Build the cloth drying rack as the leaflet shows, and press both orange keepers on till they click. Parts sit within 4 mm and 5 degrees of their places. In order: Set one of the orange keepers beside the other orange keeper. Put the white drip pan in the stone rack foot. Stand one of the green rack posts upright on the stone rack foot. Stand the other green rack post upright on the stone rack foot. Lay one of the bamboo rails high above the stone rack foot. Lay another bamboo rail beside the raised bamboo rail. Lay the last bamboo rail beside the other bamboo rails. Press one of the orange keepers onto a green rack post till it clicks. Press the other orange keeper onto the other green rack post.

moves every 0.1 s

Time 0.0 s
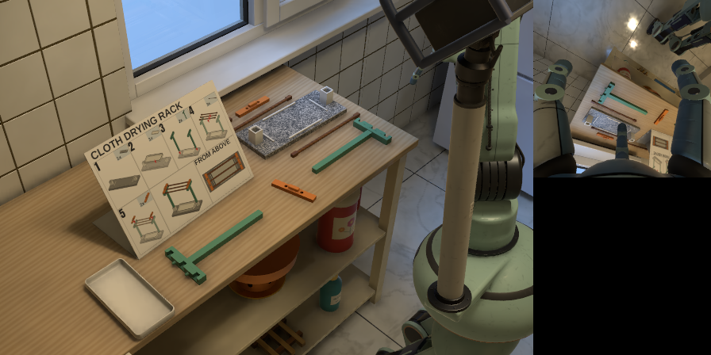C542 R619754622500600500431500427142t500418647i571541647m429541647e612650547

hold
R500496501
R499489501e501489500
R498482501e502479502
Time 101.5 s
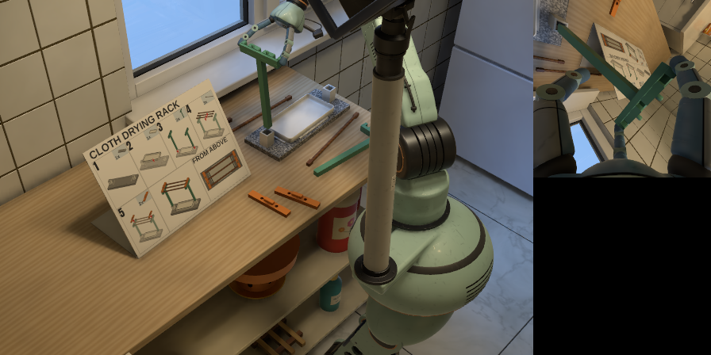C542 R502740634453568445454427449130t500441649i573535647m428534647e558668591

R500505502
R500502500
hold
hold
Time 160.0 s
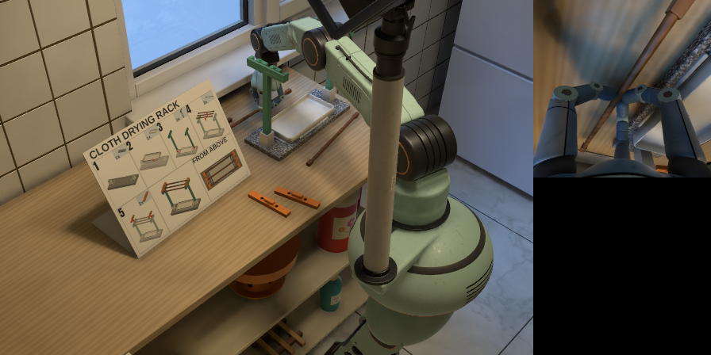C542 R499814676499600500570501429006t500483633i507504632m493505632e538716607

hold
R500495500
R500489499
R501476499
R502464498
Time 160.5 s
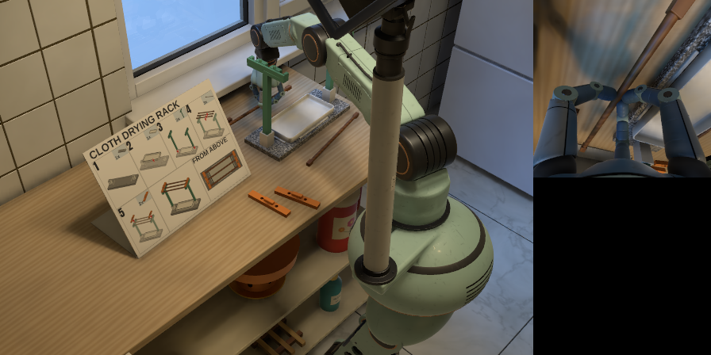C542 R500809676499600500570501429006t500483633i507504632m493505632e539712606

R502452498
R502447497
R502442497
R503441497
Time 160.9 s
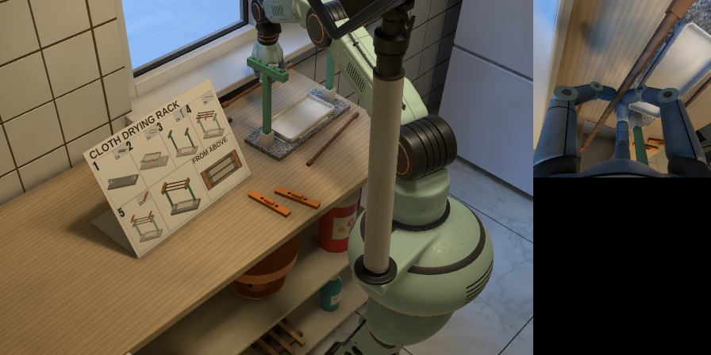C542 R500789675499600501570501429006t500483633i507504632m493505632e541696602

R503440497
R503440496
R503440496500498499500
R503442496500496499500
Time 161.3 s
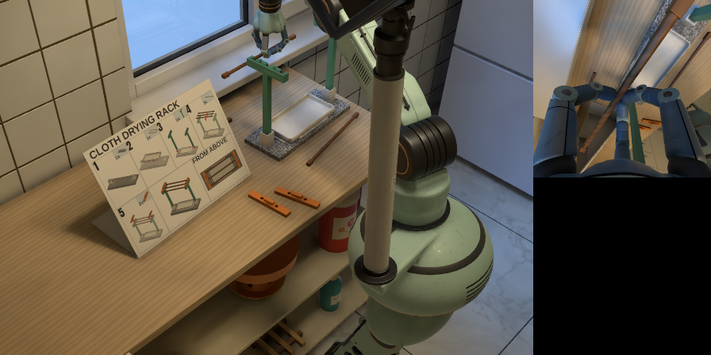C542 R502760673499600501571501430006t500483633i507504632m493505632e543684597

R503446497499489500500
R503452497499481500500
R503462497500473499500
R502467497500467499500
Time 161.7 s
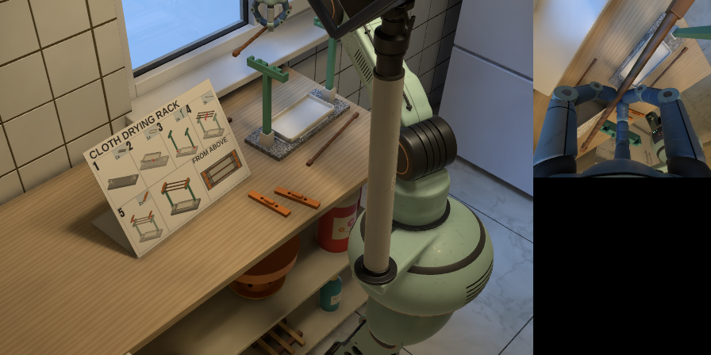C542 R503738672500600501587501451006t500483633i507504632m493505632e545679595

R502473497499463499500
R503477497499461499500
R503480497500460499500
R503482497500460499500
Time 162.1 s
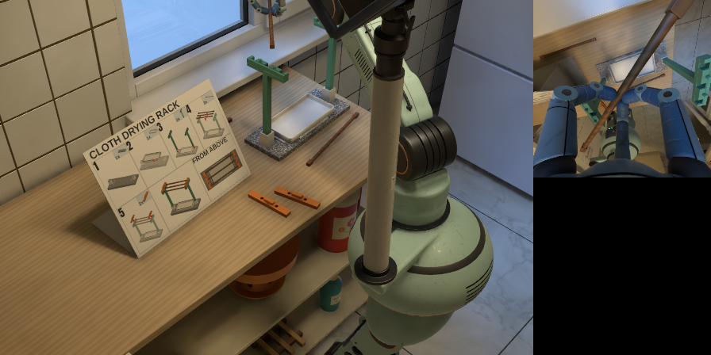C542 R504727670500600501600500508006t500483633i507504632m493505632e545678594

R503487497499460499500
R503491497499460500500
R502495497500462500500
R502498497500463499500
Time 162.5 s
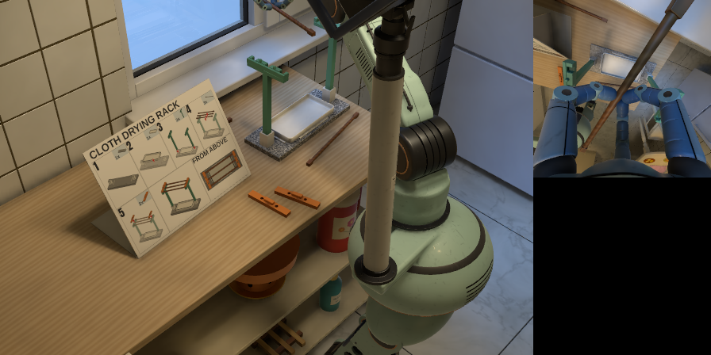C542 R506723669500600501578499563006t500483633i507504632m493505632e546676593

R503502497499462499500
R503504497499460499500
R503507497500460499500
R503510496500460499500
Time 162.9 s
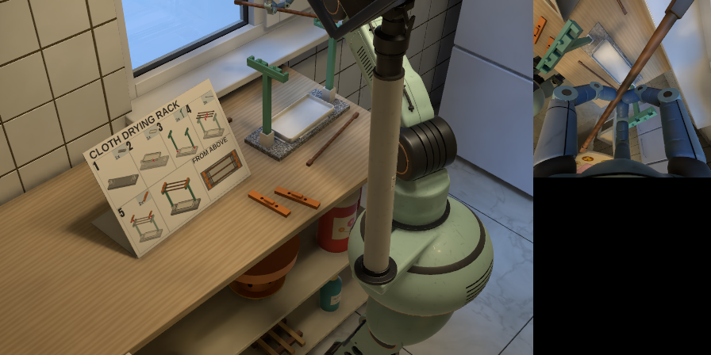C542 R507725667501600501529499596006t500483633i507504632m493505632e547673591

R503513496499459499500
R502514497499460500500
R502516497499460500500
R503518497500460499500
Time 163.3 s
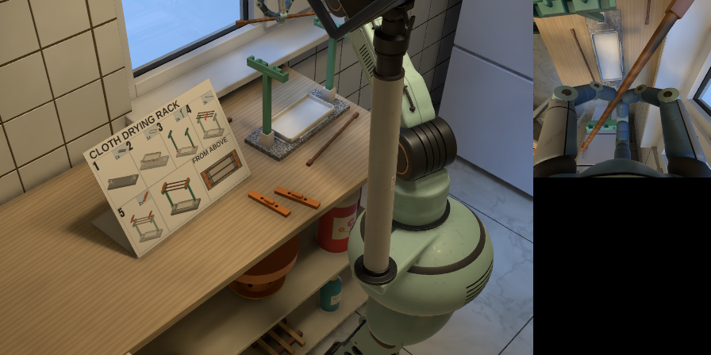C542 R508731666501600501468500595006t500483633i507504632m493505632e548670589

R503519497500464499500
R502519497499471499500
R501519498499479499500
R501518499500486500500
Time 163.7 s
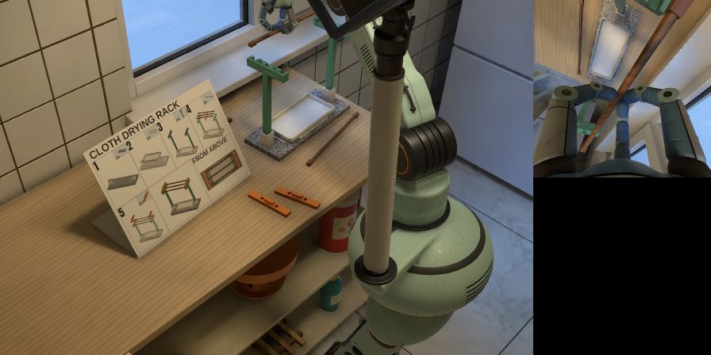C542 R509739665502600501430501572006t500483633i507504632m493505632e548669588

R501512500500493500500
R500506500500498500500
R500503500
hold
